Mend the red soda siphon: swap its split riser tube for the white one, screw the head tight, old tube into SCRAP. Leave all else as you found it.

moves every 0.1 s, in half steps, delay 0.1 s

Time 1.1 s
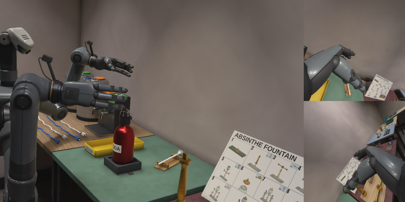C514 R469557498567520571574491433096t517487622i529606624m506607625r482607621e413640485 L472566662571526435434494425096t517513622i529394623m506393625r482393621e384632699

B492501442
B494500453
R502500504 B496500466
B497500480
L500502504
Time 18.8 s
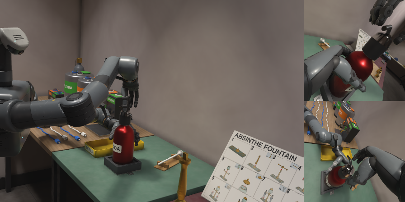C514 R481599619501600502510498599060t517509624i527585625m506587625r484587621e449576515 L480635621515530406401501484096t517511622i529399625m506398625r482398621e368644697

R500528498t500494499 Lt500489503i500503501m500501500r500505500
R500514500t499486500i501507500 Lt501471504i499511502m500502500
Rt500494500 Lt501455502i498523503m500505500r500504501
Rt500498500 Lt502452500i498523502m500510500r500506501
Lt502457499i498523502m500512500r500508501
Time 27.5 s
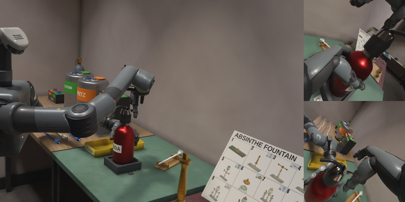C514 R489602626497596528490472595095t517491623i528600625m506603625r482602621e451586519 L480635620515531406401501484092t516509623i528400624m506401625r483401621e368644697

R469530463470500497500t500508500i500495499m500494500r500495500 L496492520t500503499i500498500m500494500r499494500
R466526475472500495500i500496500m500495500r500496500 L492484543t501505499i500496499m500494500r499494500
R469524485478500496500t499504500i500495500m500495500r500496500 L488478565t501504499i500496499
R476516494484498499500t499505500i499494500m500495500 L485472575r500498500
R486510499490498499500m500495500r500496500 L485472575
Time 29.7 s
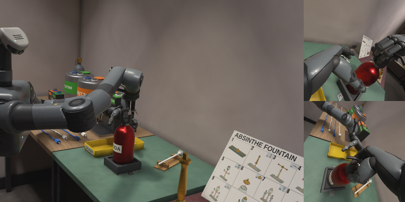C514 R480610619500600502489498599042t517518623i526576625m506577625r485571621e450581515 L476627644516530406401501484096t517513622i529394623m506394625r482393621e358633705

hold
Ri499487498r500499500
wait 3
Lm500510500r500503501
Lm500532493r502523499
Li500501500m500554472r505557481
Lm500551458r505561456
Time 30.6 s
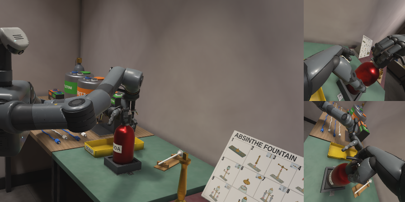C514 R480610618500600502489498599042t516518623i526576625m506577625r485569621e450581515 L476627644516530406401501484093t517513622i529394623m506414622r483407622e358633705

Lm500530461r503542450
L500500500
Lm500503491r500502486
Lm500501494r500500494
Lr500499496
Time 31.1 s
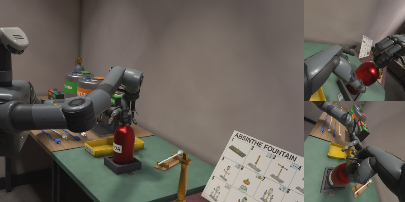C514 R480610618500600502489498599042t516518623i526576625m506577625r485569621e450581515 L476627644516530406401501484071t517513622i529395623m506456579r487461570e358633705

hold
Lt500497501i499508502
R500496498t503519497 L500498498500502502500t500492502i499514502
R500488498e498486502 L502494500500502504500t500489502i499516501
R500470498 L504488500499502506500t500488501i499512500
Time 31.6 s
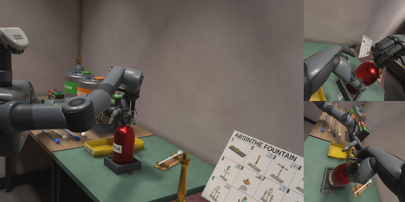C514 R480610618500600502489498599042t516518624i526576625m506577625r485569621e450581515 L476627644514530406401500485061t517509623i528405625m506456575r487460567e358632705

R502452496502502500500 L502484498499502508500t500487500i499511500
R511438489508510499500 L502480498499504510500t500489500i499512500
R524430478518518498500 L504482500499504512500t500489500i499512500
R544428458532530497500 L506482499499504512500t500488500i499510500
R558436441543540496500e464506408 L506482497499504510500t500490500i500505500
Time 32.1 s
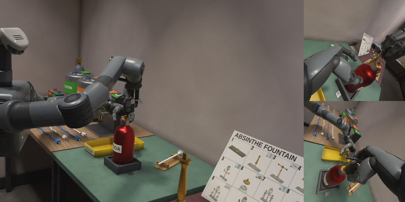C514 R484595615502599512499488599042t517518624i526575625m506576625r485569621e448577512 L477622644509530405401491488035t517491624i526423625m506456575r487460567e362629707

R561440427547544494500e453506401 L506480497499502510500t500491500i500503500
R557442423545544496500e446508407 L506480499499502510500t500502500i500503500
R542454440536534497500e456506434 L504482498497504510500t500496499i499510498m500500498r500500498
R528472462524522498500 L504482498497504510500t500498500i500501500m500500501r500501500
R514488483510510499500 L506484501497504510500t500495499i500502499m500500501r500501500
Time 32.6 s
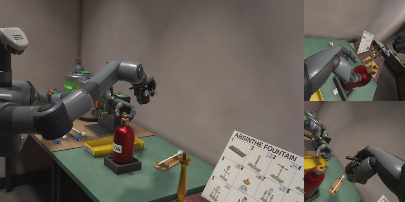C514 R499580598517588545532452582042t517517624i526575625m506576625r485569621e436578489 L478617643502529404402481492022t517483624i525432624m506456574r487460566e368626708

R504496496 L506484499497504510500t499498500i500495501m500500501r500500501
R500500500500500500500 L506484497499504510500
L507482495499504510500
L509482493497504510500
L509482495497504510500
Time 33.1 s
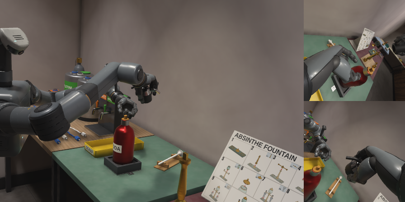C514 R500579597519586547534449579042t517517624i526575625m506576625r485569621e434578487 L480613642496527404404471496021t516480623i526428625m506456575r487460567e374623709

L507484495497504508500
Rt501520496m500492498 L507486495499502508500
L505488494499502506500
L502492498500502504500
hold
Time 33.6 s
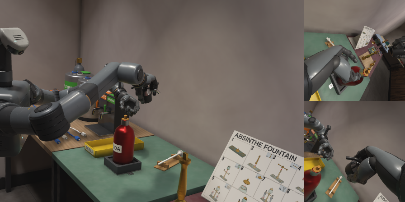C514 R500579597519586547534450579042t516517624i526575625m506576625r485569621e434578487 L482609640491525404407464500021t516480623i526428625m506456575r487460567e379620708

hold
hold
R500498498 L499502488t501498500i500502500
L498504474498500500500t501494500i500507499m500500498r500500499
L498508458t501498500i500502500m500500499r500500499
L497512447t500499500i500499500m500500501r500500501
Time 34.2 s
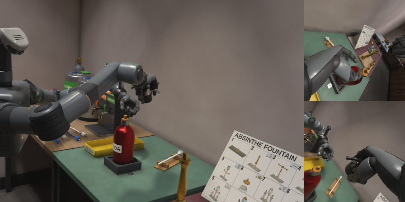C514 R500579597519586547534450579042t516517624i526575625m506576625r485569621e434578487 L482609638490525404407464500018t517478623i526430625m506456575r487460567e380621708

L497508449m500500501r500500501
L498506456
L497504464500500498500
L497500470e506496499
L496500478e504494500
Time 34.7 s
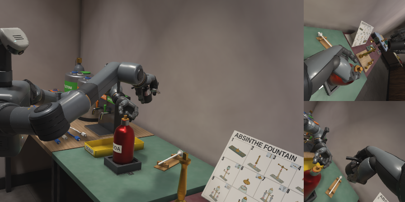C514 R500579597519586547534450579042t516517624i526575625m506576625r485569621e434578487 L481611625490524404406465501017t517477623i526429625m506456575r487460567e383622706

L499500486
hold
hold
Lt500498500i500503500
L498500500t500495500i500505500
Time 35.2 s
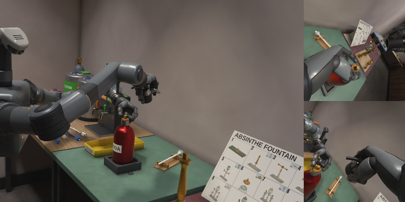C514 R500579597519586547534450579042t516517624i526575625m506576625r485569621e434578487 L481611622490524404406465501017t517477623i526429625m506456575r487460567e384621706

hold
Lt500496500i500505500
Lt500497500i500505500
Lt500497500i500505500
Lt500497500i500505500
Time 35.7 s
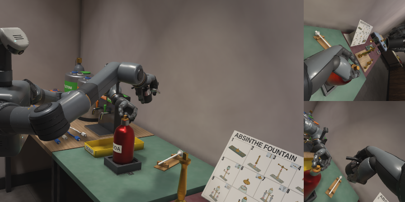C514 R500579597519586547534450579042t516517624i526575625m506576625r485569621e434578487 L481611622490524404406465501008t517472623i525437625m506456575r487460567e384621706

Lt500501500i500506500
Li500506500
Li500506500
Li500506500
Lt500499500
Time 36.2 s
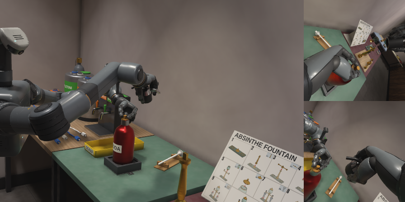C514 R500579597519586547534450579042t516517624i526575625m506576625r485569621e434578487 L481611622490524404406465501006t517472624i524444626m506456575r487460567e384621706

Lt500493499i499506498m500500499r500500499
Lt501488497i499509495m500500497r500500497
Lt501485496i499512494
Rt503520496 Lt502486496m500500497r500500497
Lt502486497i499513495m500500497r500500497
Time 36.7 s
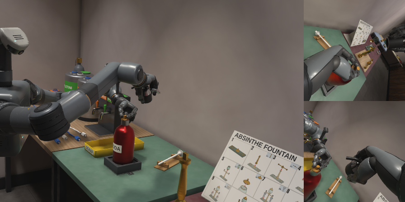C514 R500579597519586547534450579042t516517624i526575625m506576625r485569621e434578487 L481611622490524404406465501002t516470623i524446625m506456572r487460564e384621706

Lm500500497r500500497
Lm500500497r500500497
L500498500i499514494m500500497r500500497
L500488500
L500472500m500500497r500499497
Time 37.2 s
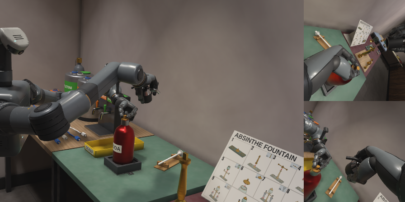C514 R500579597519586547534450579042t517517624i526575625m506576625r485569621e434578487 L481611622490524404406465501002t516470624i524446625m506456568r487460560e384621706

L500444500
L500418500t504487496m500500497
L498400500m500499498r500499499
L498392500
L500390500
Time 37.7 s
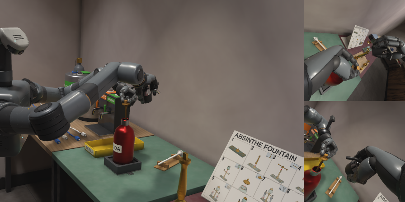C514 R500579597519586547534450579042t517517624i526575625m506576625r485569621e434578487 L481591622490524404406465501002t516470623i524446625m506455564r487458557e389615706

L500388500
L498390500498498500500
L498396500
L498416500
L500444500
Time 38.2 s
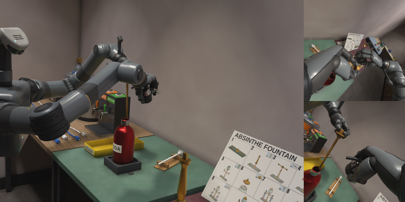C514 R500579597519586547534450579042t517517624i526575625m506576625r485569621e434578487 L480562622491524403406465500002t516470623i524446625m506455564r487458557e399602704

L500482504504500498500
L499518512510500499500e491492505
L496548522518502500500e479498512
L493570529526504500500
L491588535536508501500
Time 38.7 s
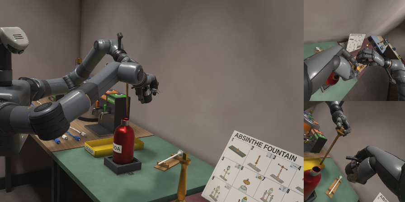C514 R500579597519586547534450579042t517517624i526575625m506576625r485569621e434578487 L480564625490534406406465498002t516470623i524446625m506455564r487458557e399597704

L488600541542512502500
L486602543544516502500
L482602542546520502500
L478598542548524502500
L476598540550528503500
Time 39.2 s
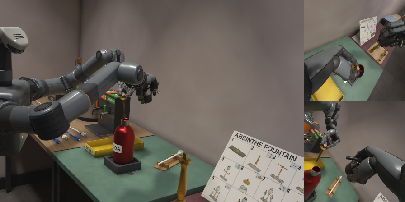C514 R500579597519586547534450579042t517517624i526575625m506576625r485569621e434578487 L476593637478568430406466497002t516470623i524446625m506455564r487458557e393599707

L472596540550534501500
L468592539550536501500
L466588537550538501500
L465584535550540499500
L461578532551542497500
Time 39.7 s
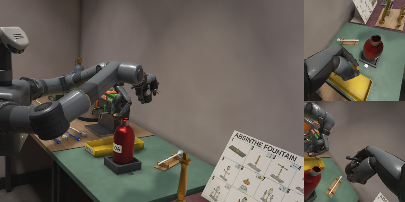C514 R500579597519586547534450579042t517517624i526575625m506576625r485569621e434578487 L467620650463590479407465512002t516470623i524446625m506455564r487458557e390599709

L459574530549544497500
L459570528547544496500t505486496r500499499
L457568528545544494500
Rt501520496 L460558524541540494500
L466548521535534493500
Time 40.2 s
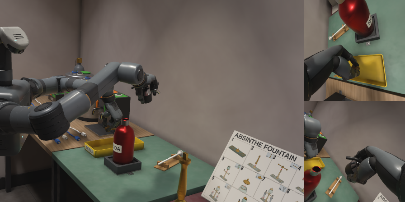C514 R500579597519586547534450579042t517517624i526575625m506576625r485569621e434578487 L457640660472590534414460533003t517470623i524446625m506455564r486457556e383600711

L477534514525524494500
L485522509514516497500
L491510505
L496502502502502500500
hold
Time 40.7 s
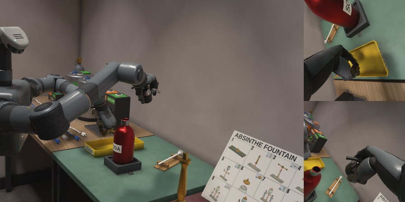C514 R500579597519586547534450579042t516517624i526575625m506576625r485569621e434578487 L452647664482583552419458540003t517470623i524446625m506455564r486457556e377599713

hold
L498514498500502500500
L496532498500504498500
L492548495498508498500e486508503
L490556495498510498500e488510501
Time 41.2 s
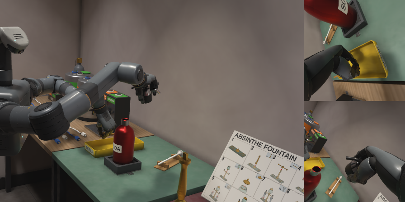C514 R500579597519586547534450579042t516517624i526575625m506576625r485569621e434578487 L452651663484583553420458542003t517470623i524446625m506455564r486457556e377600713

L494552497
L496544500500504498500
L498530500
L498518498t502489497i499510496
L500508498t501496499i500503499
